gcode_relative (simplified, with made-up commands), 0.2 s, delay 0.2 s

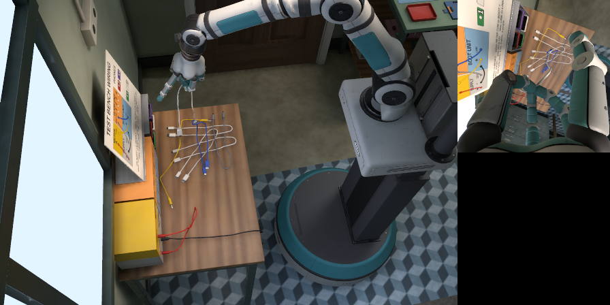R 678 -159 1192, 20 -4 -98, -80 58 -19, 0, tips 0 -7 133, 89 -29 145, 5 4 134, -6 2 134, -100 -32 140. Base. Camera 628 781 2360, -5 -49 -87, -99 11 0

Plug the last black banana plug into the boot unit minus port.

G91 G1 X0.0 Y0.0 Z0.0 A0.0 B0.0 C0.0 S1.0
